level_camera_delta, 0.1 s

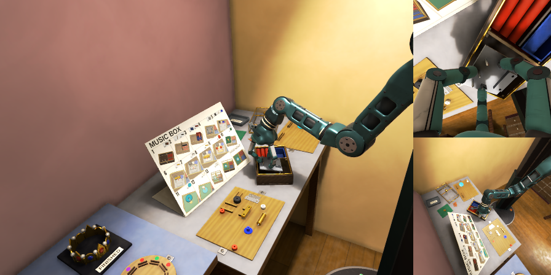R 166 659 961, 0 100 -1, 100 0 -8, 50, tips 0 -18 148, 36 21 152, -35 20 153. Base. Camera 734, -5 48 87, 99 10 0

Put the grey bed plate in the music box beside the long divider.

R501499500500500499485t500500500i482490495m517490495 B500500500
